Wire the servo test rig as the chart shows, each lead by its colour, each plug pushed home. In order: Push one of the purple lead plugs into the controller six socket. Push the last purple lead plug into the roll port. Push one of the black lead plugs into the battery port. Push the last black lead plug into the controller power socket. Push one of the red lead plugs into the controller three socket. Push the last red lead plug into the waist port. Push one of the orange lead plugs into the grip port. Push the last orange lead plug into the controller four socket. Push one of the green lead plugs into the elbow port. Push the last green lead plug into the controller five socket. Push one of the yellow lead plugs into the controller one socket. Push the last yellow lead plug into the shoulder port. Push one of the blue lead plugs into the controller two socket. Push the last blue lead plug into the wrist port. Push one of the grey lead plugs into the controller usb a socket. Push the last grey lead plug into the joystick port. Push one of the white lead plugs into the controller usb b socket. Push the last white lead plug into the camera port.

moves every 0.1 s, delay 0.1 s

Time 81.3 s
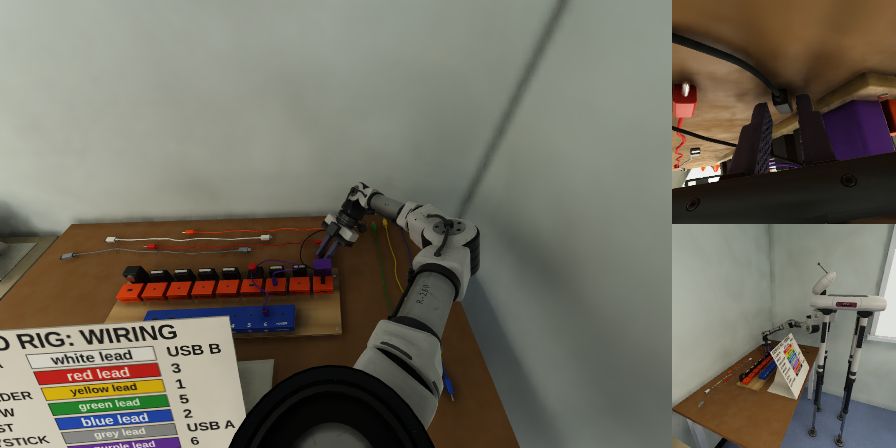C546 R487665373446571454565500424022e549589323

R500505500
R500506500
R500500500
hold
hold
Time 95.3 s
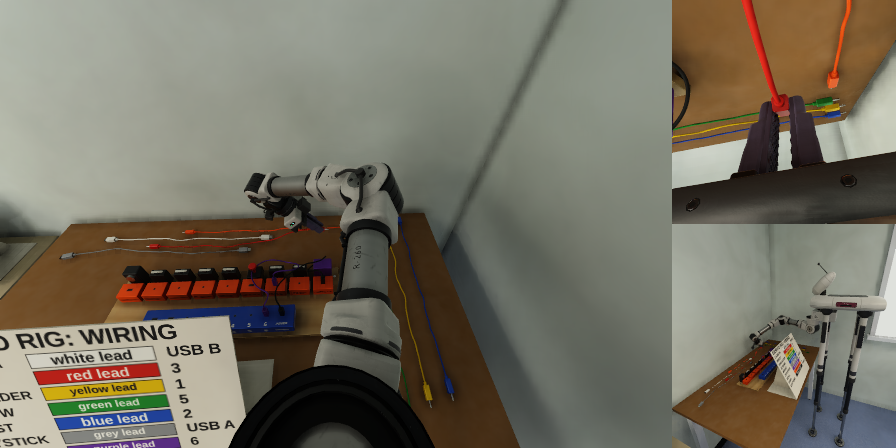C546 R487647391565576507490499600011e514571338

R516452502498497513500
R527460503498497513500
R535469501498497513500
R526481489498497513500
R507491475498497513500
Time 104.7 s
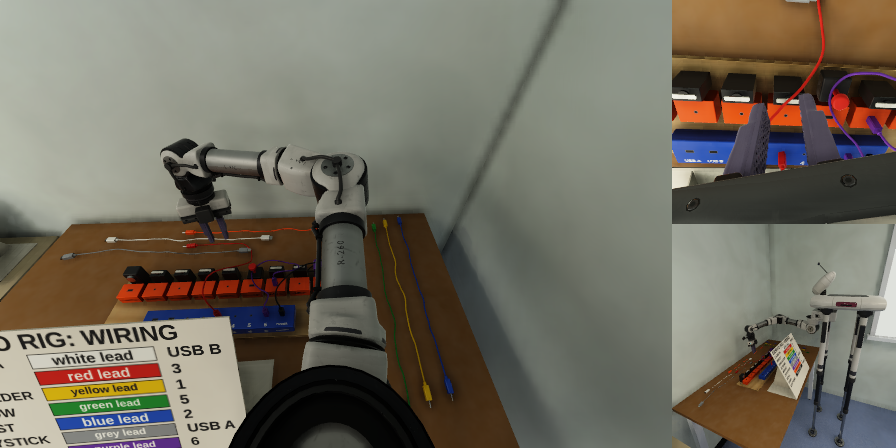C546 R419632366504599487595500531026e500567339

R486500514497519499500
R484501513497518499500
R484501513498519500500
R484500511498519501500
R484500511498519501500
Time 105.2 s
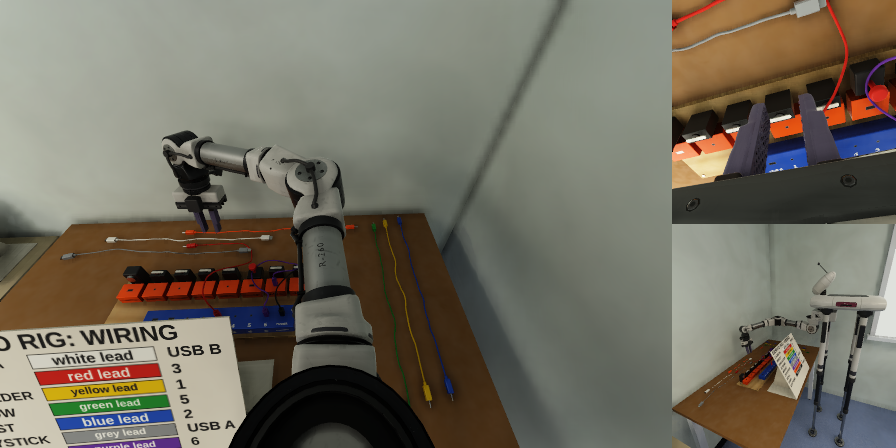C546 R411633373499598482600500496026e489569339

R482500510498519500500
R482501509498519500500
R482501508499519501500
R482501508499519501500
R481501507499519501500
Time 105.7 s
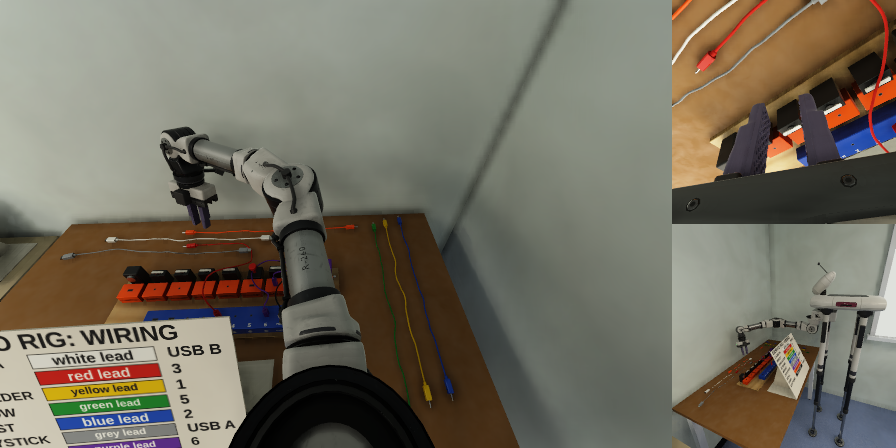C546 R402633378491597479592500461026e480571337

R481502507499519501500
R481503508499519501500
R482504508499520501500
R482506507499520501500
R482507507499519501500
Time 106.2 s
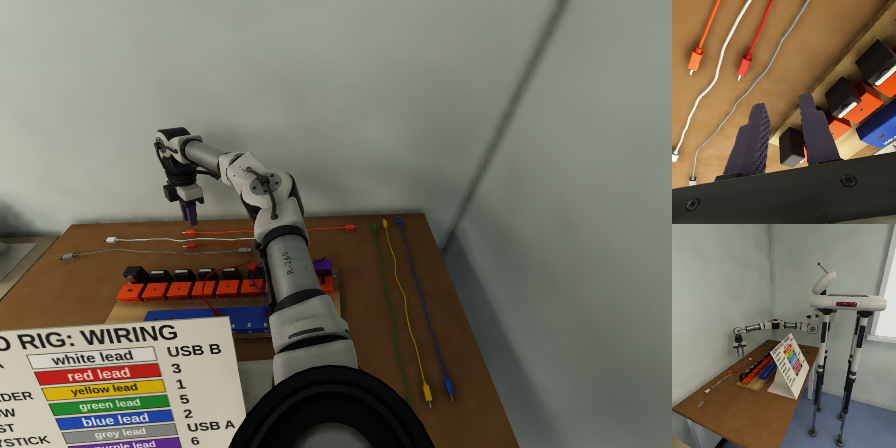C546 R391634382483597482572500431026e471573335

R483508507500519501500
R485510506500519501500
R487513505500519501500
R489516505500519501500
R491518504500519501500
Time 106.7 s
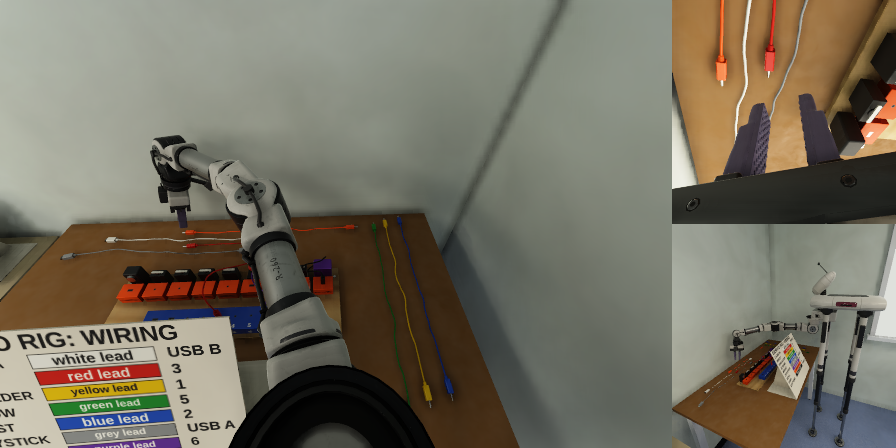C546 R383639385476596488543500410026e465576333

R494519502500519501500
R497519501500520501500
R499520501500520501500
R499519500500517501500
R500516500500513501500
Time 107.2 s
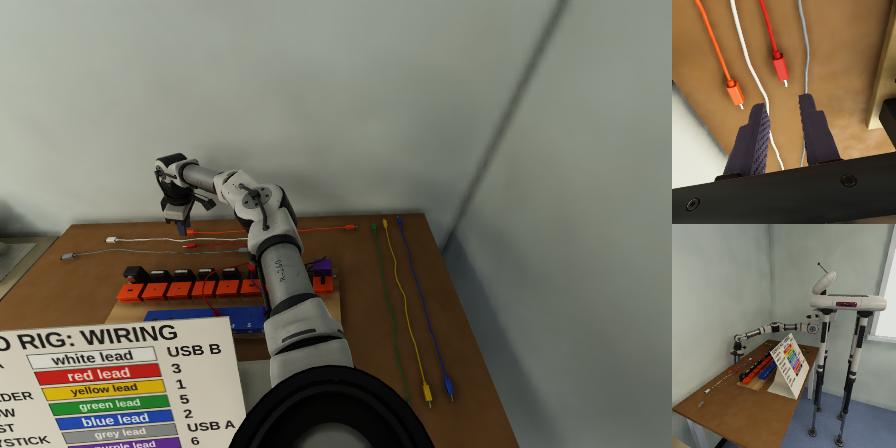C546 R380649387471596498507500400026e468580334

R500510500500509500500
R500504500500504500500
hold
hold
R498504500500500504500
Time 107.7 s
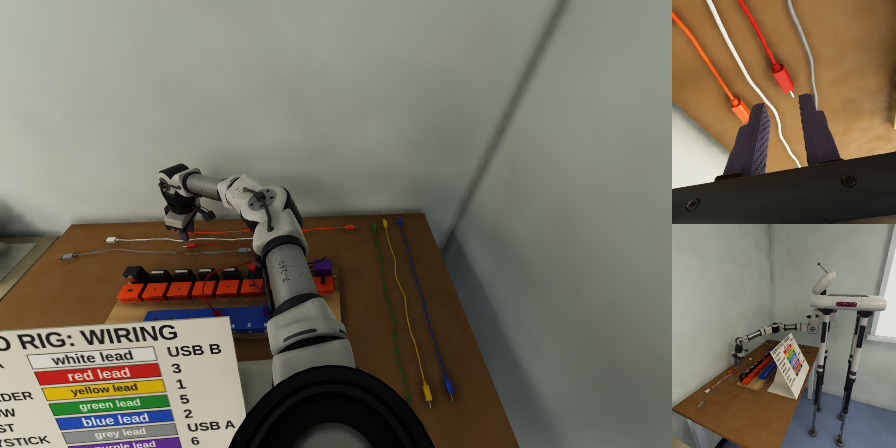C546 R380654387471596502493500400026e470581335

R496509500501500508500
R496512501501500512500
R496511501501500515500
R497511501501500516500
R497511500501500516500e526525502
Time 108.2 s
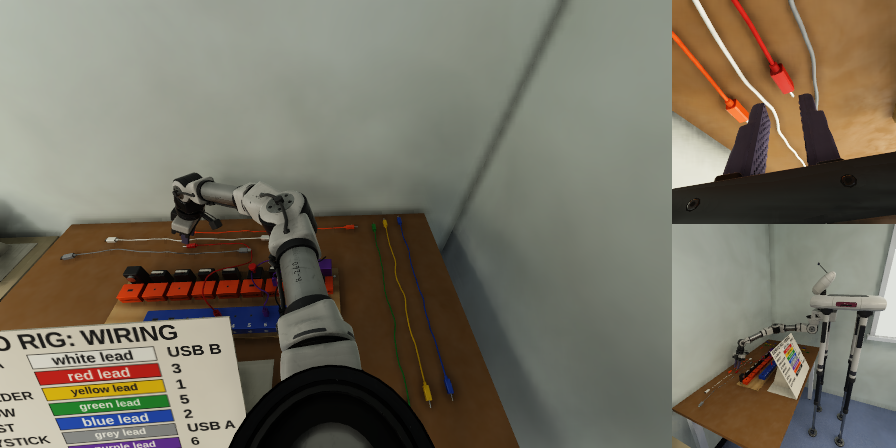C546 R378658387456590503493500400026e478586337

R498512500501500516500e526528499
R499512500501500515500e523529497
R499512500501500513500
R500511500501500510500
hold
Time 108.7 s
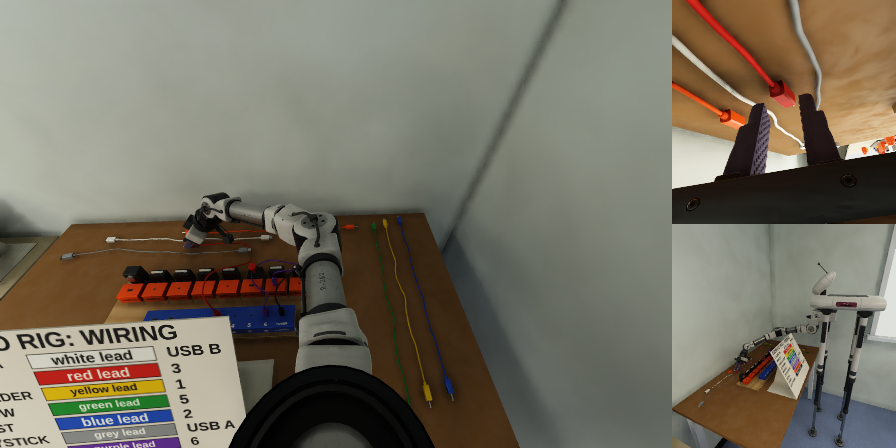C546 R377664387433574504493500400026e490600336

R500502500500500502500
hold
hold
R500500500500500500474
hold
hold
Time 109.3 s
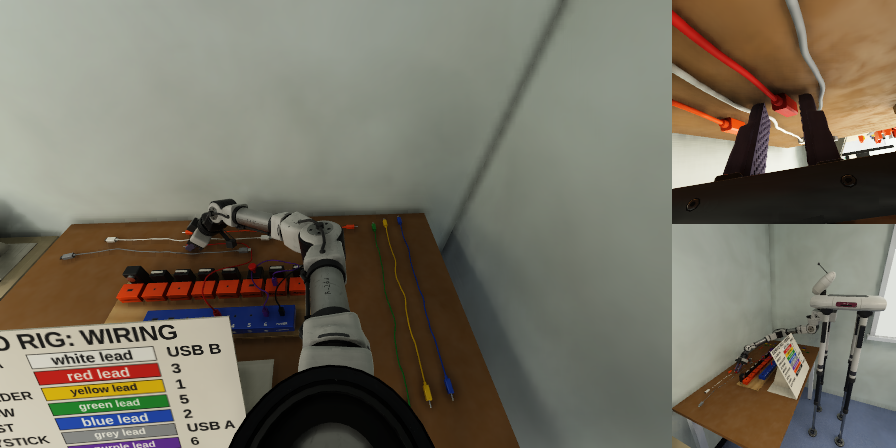C546 R377666387429570505493500400026e492603335

hold
hold
hold
R500499500
R500493500501499499500
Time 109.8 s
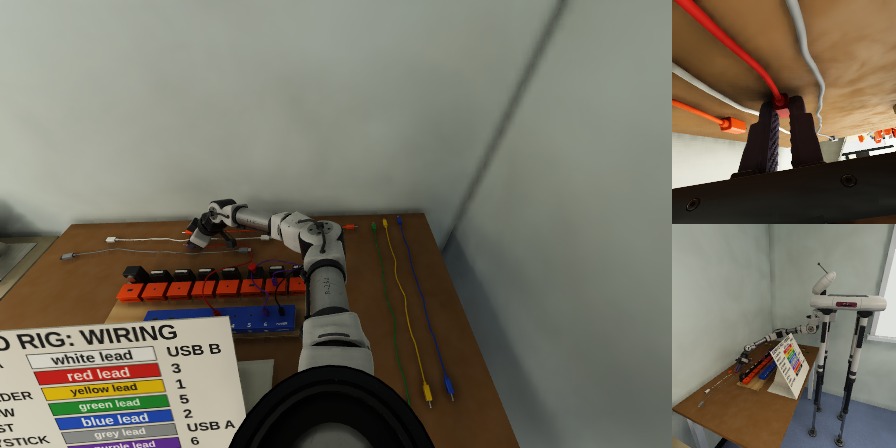C546 R377666387429570505493500400011e492603335

R500484500503497497500
R500476500507493495500
R500470500510489493500
R500467500512487492500
R500467500512487491500
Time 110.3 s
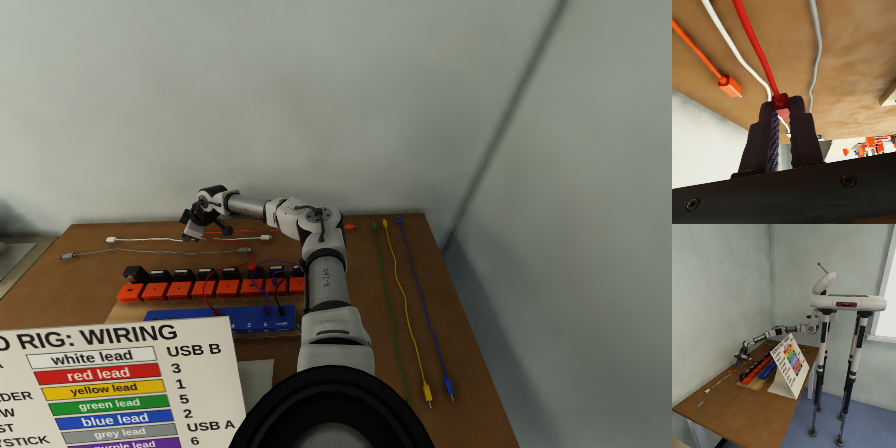C546 R377655387435576505506512401011e491595337

R500468499512487491500
R500468499512487492500
R501468498512488492500
R502468497512488492500
R503469495512487491500
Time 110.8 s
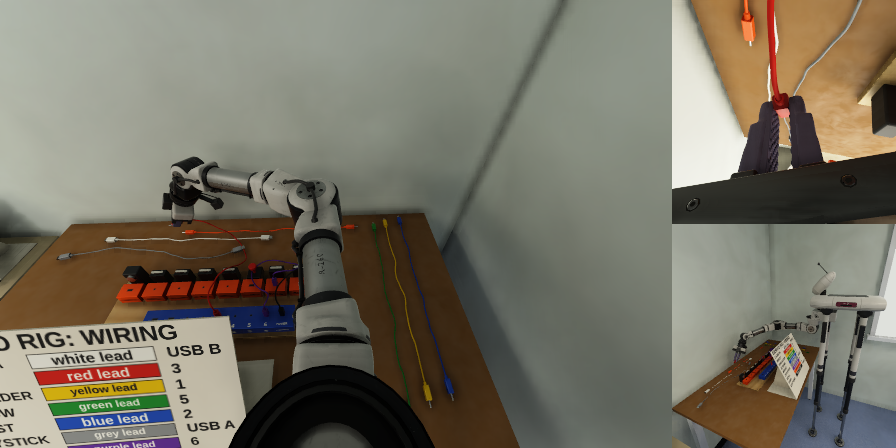C546 R377637386446583509532531410011e489580339

R505470493512487491500
R508472489512488492500
R511474486512488492500
R514480482511487491500
R516486479511487491500
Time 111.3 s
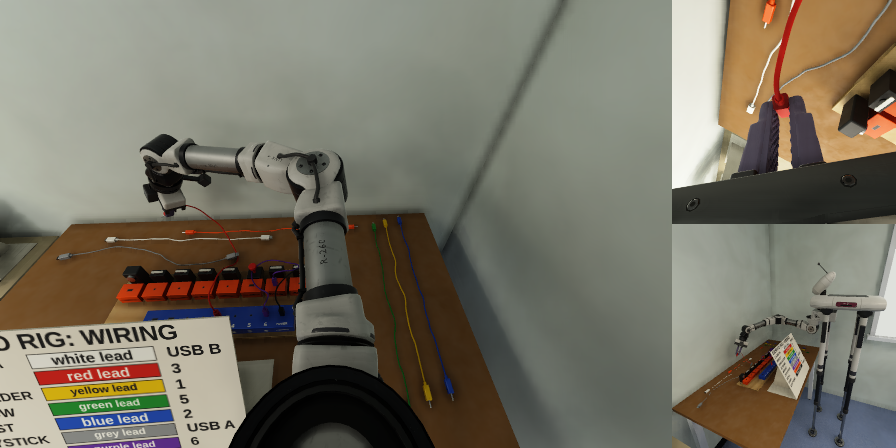C546 R382622381456588518557543430011e491565338

R517493476512487492500
R517497474512487492500
R513499471512488491500
R508500470512488491500
R501500469511487491500e496487496
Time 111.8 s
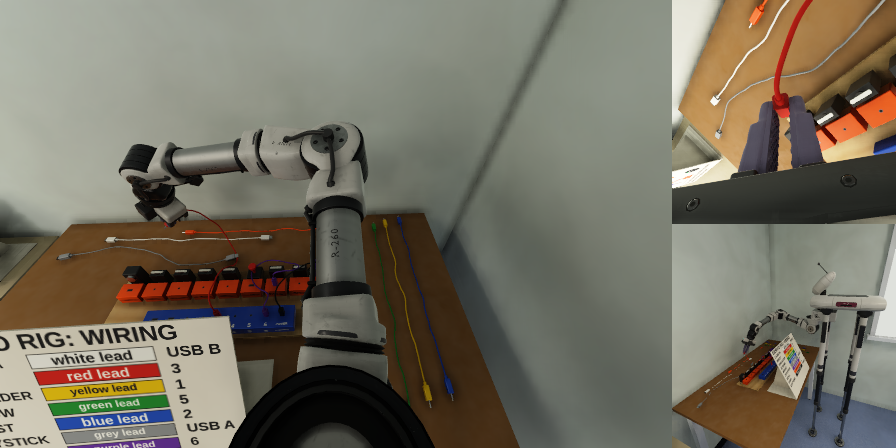C546 R390619367465589528578545456011e498552336

R495500470511487491500e490499500
R487500472512488492500e480498499
R482501473512488492500e474495497
R479503475512487491500e472504499
R479506478512487491500e470509499
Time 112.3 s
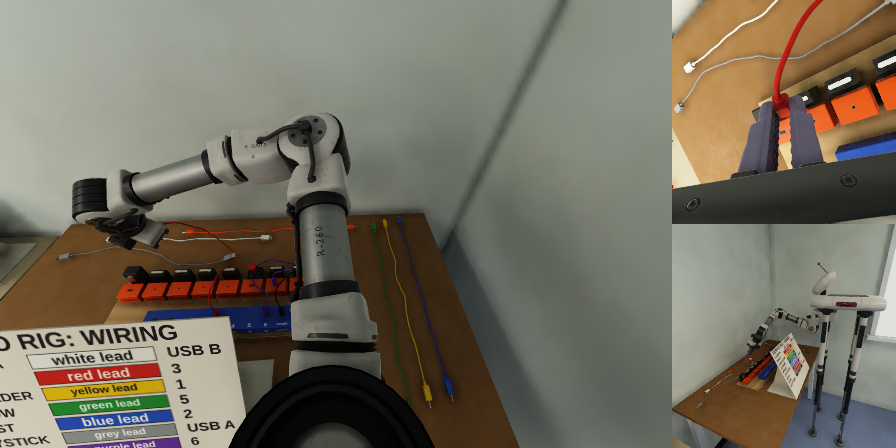C546 R385620351471587540591538486011e491548335

R480513481512488492500
R483519483512488492500
R487525486512487492500
R491529490512487492500
R495531494512487492500
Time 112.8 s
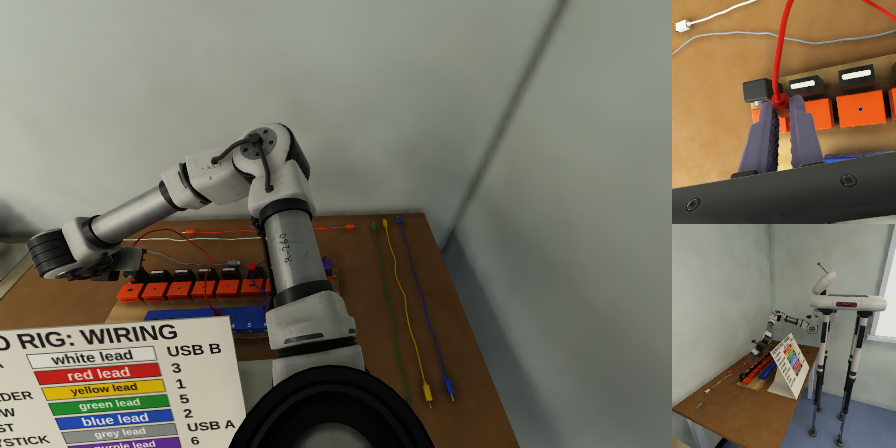C546 R376629342473580553596523515011e476552333

R497531497512487492500
R498531499512488492500
R499531499512488492500
R500524499508491494500e487508497
R501516500504495497500e492505498
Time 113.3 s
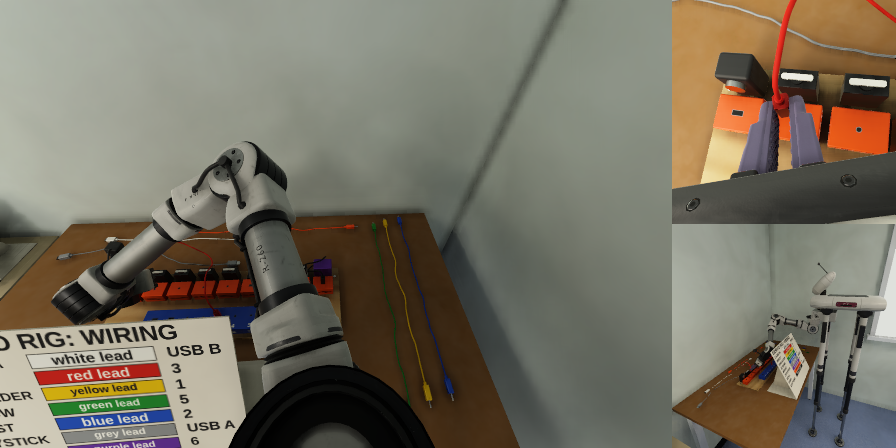C546 R374646341471572563592502540011e466558331

R501508500502498499500
hold
hold
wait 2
R499501500
R499503499
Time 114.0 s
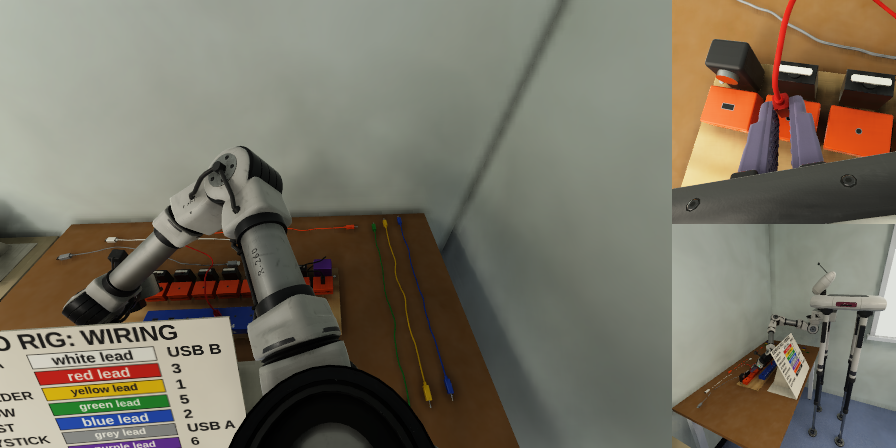C546 R374649341470571564590500543011e464560331

R500505498
R500505499
R500506500
R500506500
R500506499
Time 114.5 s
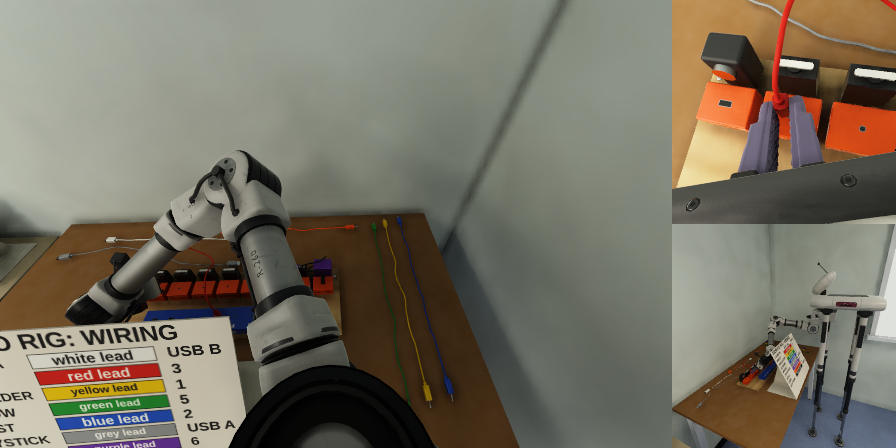C546 R374651340470571564591500543011e463562331

R500509499
R500510500
R500508500
R500508500
R499510500
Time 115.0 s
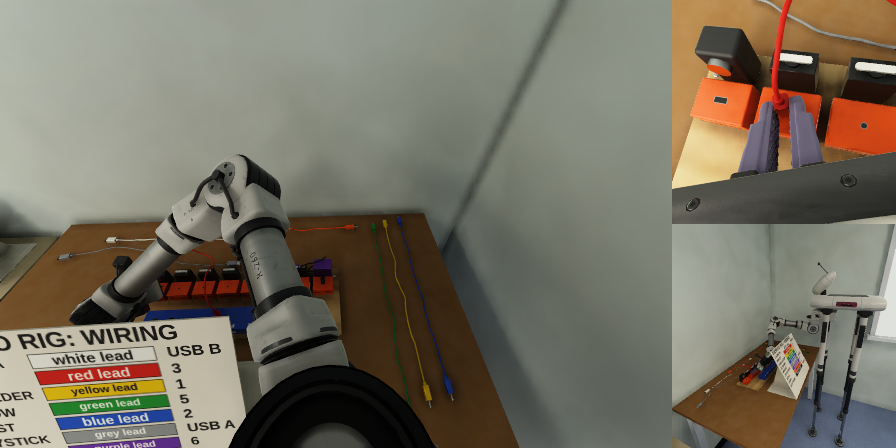C546 R374654340470570565591500542011e462563331

R499512500
R500511500
R500501500499500500500
hold
hold
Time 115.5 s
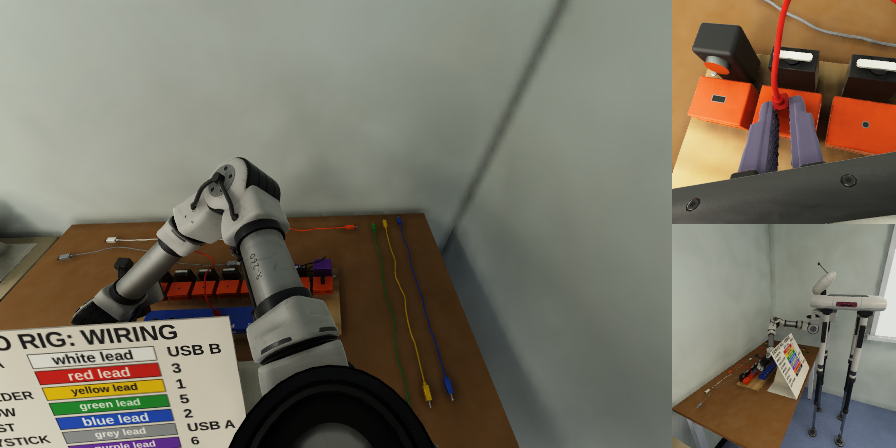C546 R374655340470570565591500542011e462564331

hold
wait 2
R499502500
R499505500
R500507500
R500510500
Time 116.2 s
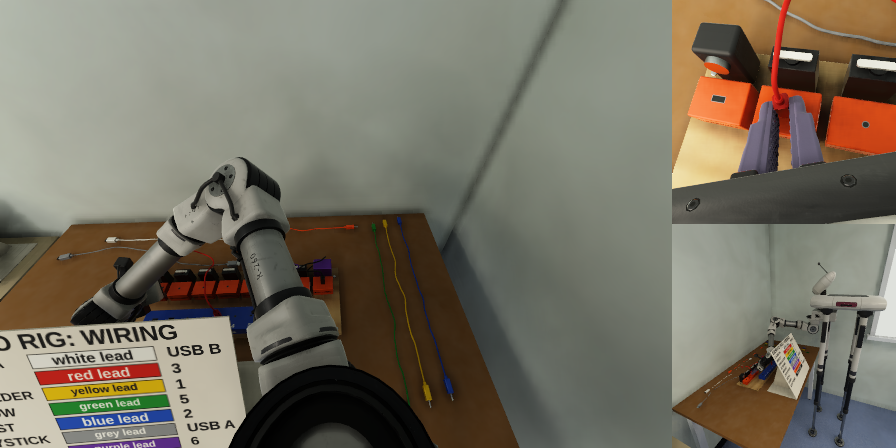C546 R374655340470570565591500542011e462565331

R500512500
R500514500
R499502501499500500500
R499502501498500499500
hold
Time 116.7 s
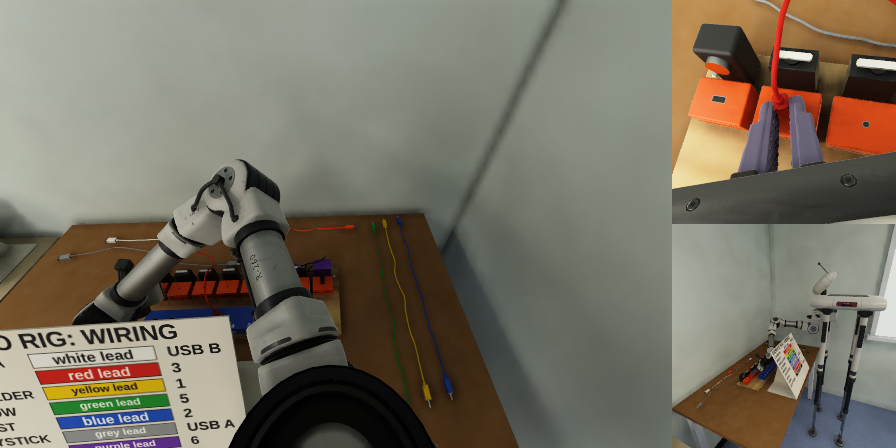C546 R374655340470569566591500542011e462565331

hold
hold
hold
R500501500
hold
hold
hold
R500500500
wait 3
R500500500500500500515
hold
hold
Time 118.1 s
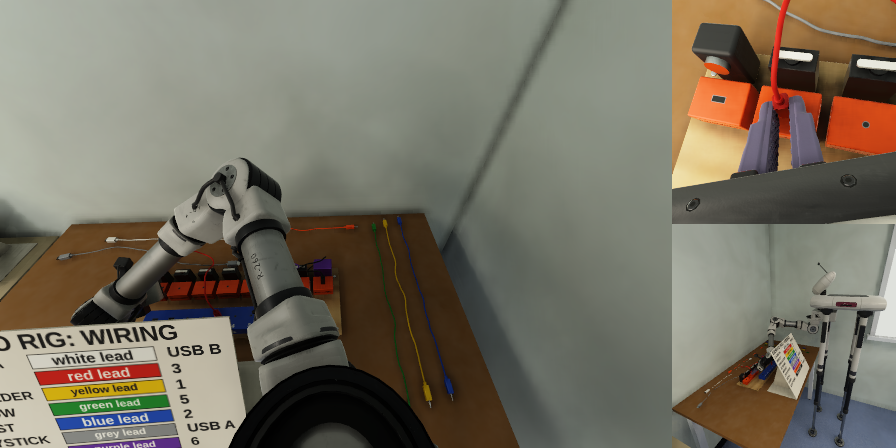C546 R374655340470570565591500542011e462565331

hold
hold
hold
hold
R501498497499501500500
R503493493497502501500
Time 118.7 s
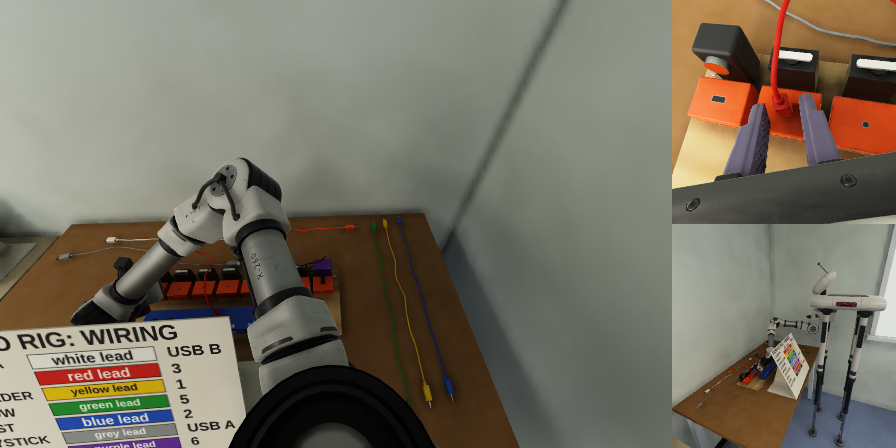C546 R374654340470570565591500542026e462565331

R505487489495506503500
R506482487492511506500
R506478489491514508500
R504475492490514508500
R502475497490514508500e510492502
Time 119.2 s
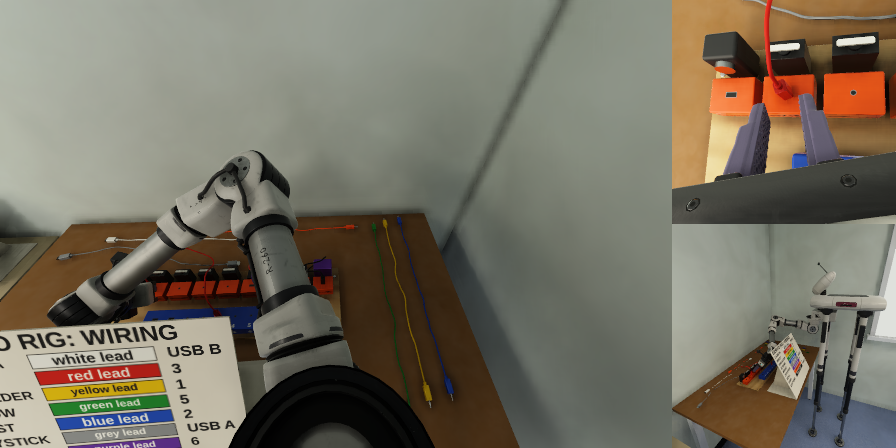C546 R377646334474575560596513525026e466562332

R501476504490515508500e510493502
R500480512490515508500e514497504
R500486519490515508500e514503505
R500491524490515508500e513506505
R500495526490514508500e513507505
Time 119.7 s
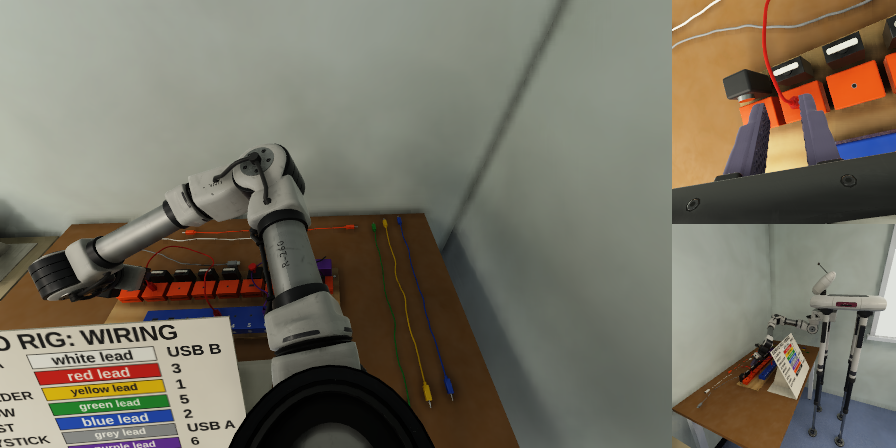C546 R377635340478582552595530494026e473560334

R500497527490514508500
R500498527491514509500
R500500527491515509500
R500500526490515508500
R500501527490514508500
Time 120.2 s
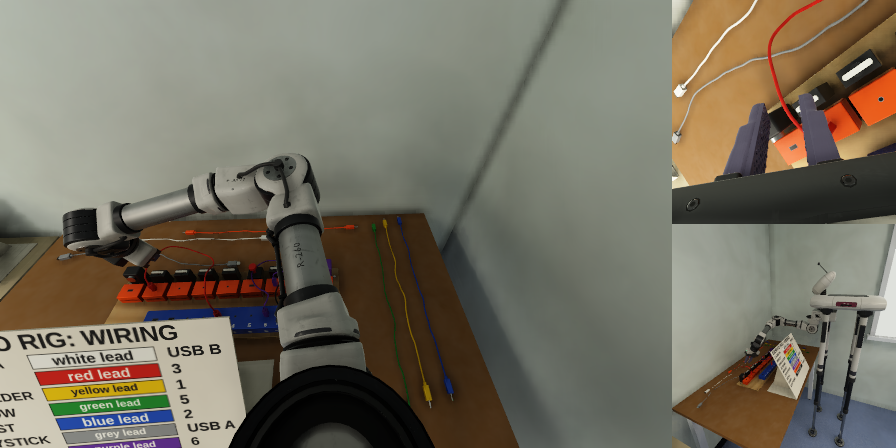C546 R377634354477588542584540463026e479566337

R500501527490514508500
R500501526490514508500
R499501526491515509500
R500501527491515508500
R500501527490514508500
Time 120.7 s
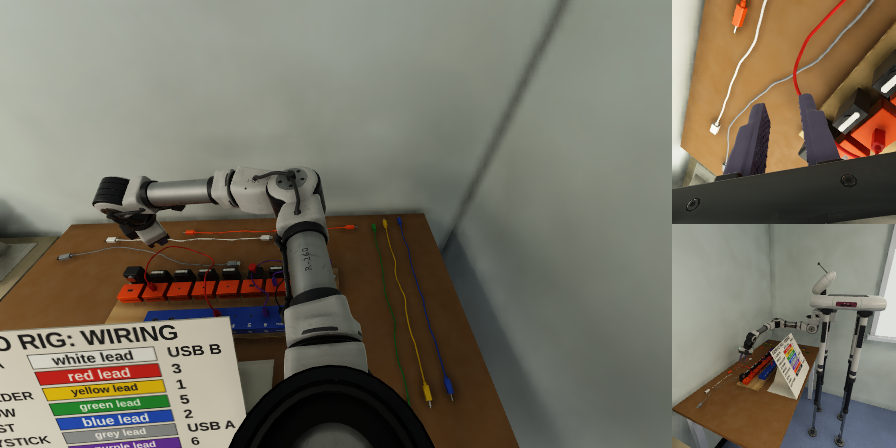C546 R377634369474591532563542435026e482573338

R500502527491514509500
R500503527491515509500
R500503526490515508500
R500503526490514508500
R500505526491514508500
